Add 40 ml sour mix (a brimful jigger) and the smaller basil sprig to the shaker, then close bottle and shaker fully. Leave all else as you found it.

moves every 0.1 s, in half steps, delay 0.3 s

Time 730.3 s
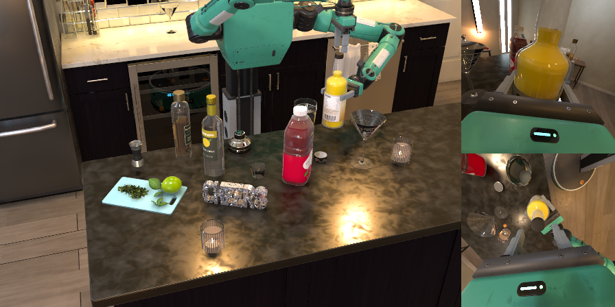C531 R603670713500600500480500598061e511620731 L597715707426500432432500574080e682696825

R496512504500500500460
R496504504500502500460
R496500504500502500460
R496498504499500499463
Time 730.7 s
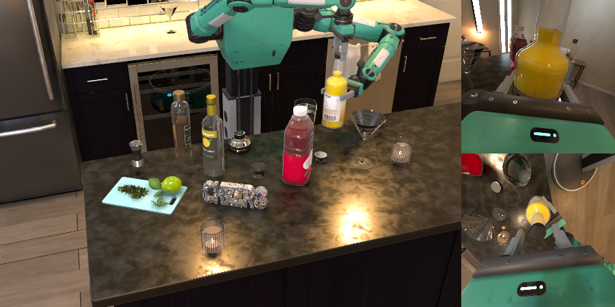C531 R603677712500600500480500598059e510623729 L597715707426500432432500574080e682696825

R494496503 L496494501499500499500
hold
R494496503500500500500
L496494504
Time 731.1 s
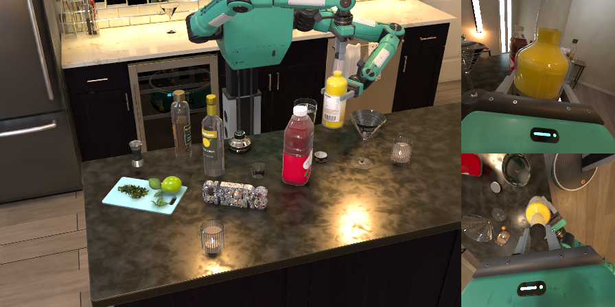C531 R603677713500600500481500598032e510623729 L597715707427500432432500573081e682696825

hold
hold
hold
R496496504500478500500 L496494504499504499500
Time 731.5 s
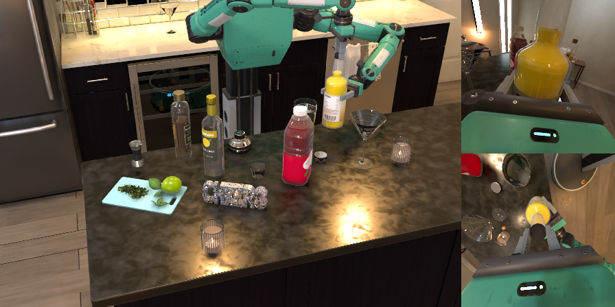C531 R603677712500600500481500598032e510623729 L597715707426500432432500574081e682696825

R497496503500450500500 L496494504499508499500
R497496503500418500500 L494494505500514500500
R494496503500396500500 L491494505500518500500
R494496503499386499500 L491494505499518499500
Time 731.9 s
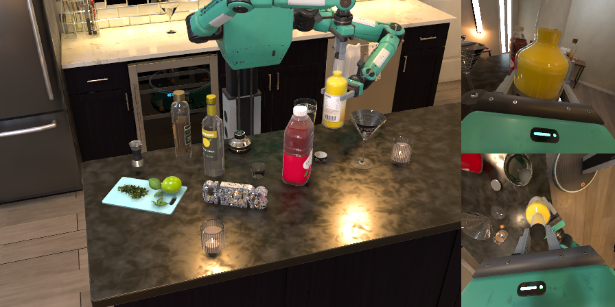C531 R603677713500600500466500594032e510624728 L597714707426500433433500574081e682696825

R494496503500386497500 L494494505499516499500
R494496503501388499500 L493494507499516499500
R497496503501388499500e510520493 L493494507499514499500
R497496503500386500500 L493492507497516500500
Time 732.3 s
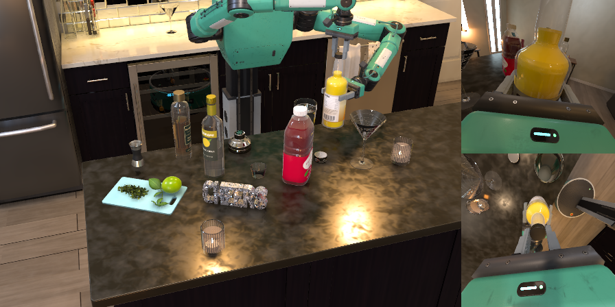C531 R603677713499600500414500552032e510627726 L596715708419500442442500581081e682693822

R497496503500386497500 L496492507499516499500
R497496503500386497500 L494494505499516499500
R494496503501386499500 L494494505497514497500
R496496504500386500500 L493494507499516499500e495492474
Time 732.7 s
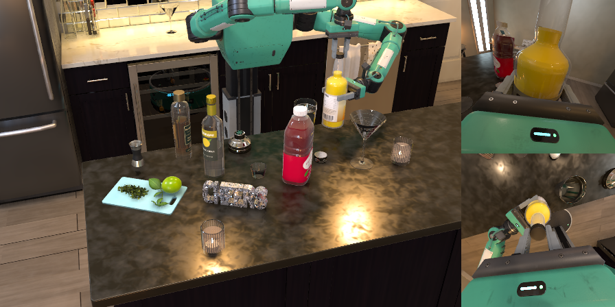C531 R603677713499600500404499473032e511631724 L596714709413500451451499587081e682692819

R496496504501386499500 L493494507499516499500e495492474
R496494504501386499500 L494494505497516497500e494496473
R496496504501386499500 L494494505499516499500e494496473
R496494504500386500500 L494494505499516499500
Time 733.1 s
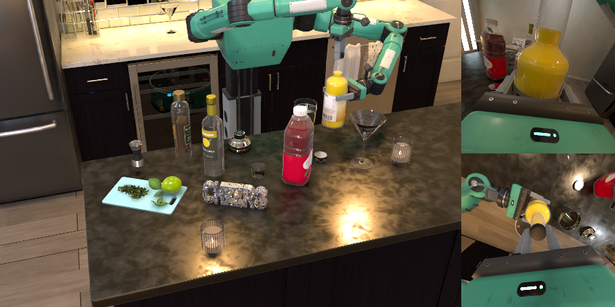C531 R603677712499600499454499411032e510635722 L596714709408500462462499592081e681690815

R496496504500386500500 L494494505499514499500
R496496504501386499500 L494496505499514499500
R496496504501386501500 L493494507499516499500
R496494504500386500500 L494494505500516497500
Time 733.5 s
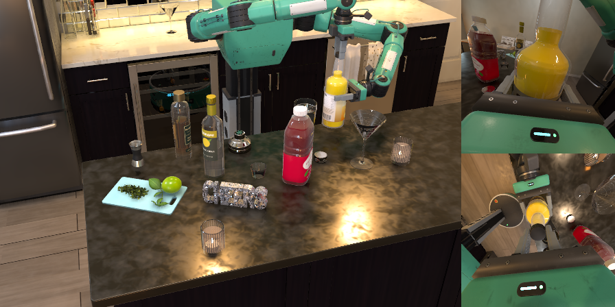C531 R603676712500600499544499410032e511639720 L596714710404500474474500596081e680689810

R496494504501388499500 L496494507500516497500
R496494504500386500500 L496494507500516497500
R496496504500386500500 L494496505500516500500
R496496504500386500500e511506503 L494496505500514500500
